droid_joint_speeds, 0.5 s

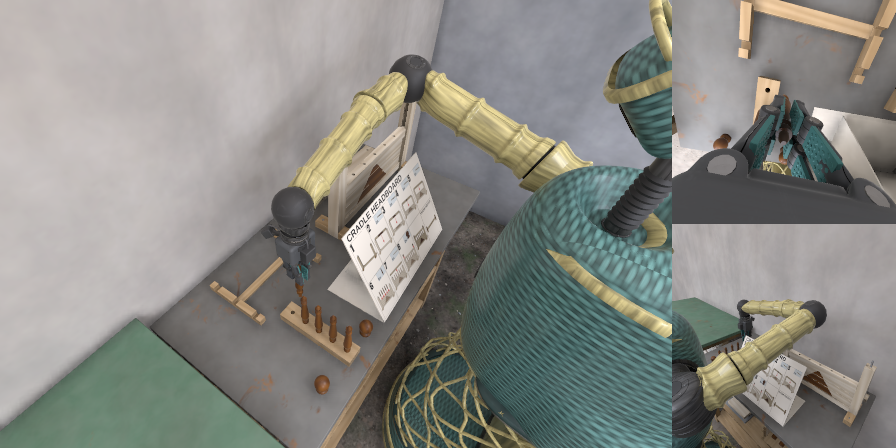R joints 104 5 80 105 101 77 -82, 554 239 170, 1 1 -100, -1 -100 -1, 10. Torso joints 556. Base. Camera 163 591 919, 42 -53 -74, -78 -63 2

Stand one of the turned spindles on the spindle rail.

[0.13, 0.44, 0.00, 0.30, 0.09, 0.04, 0.36, 1.00, 0.001, 0.000, 0.000, 0.000]
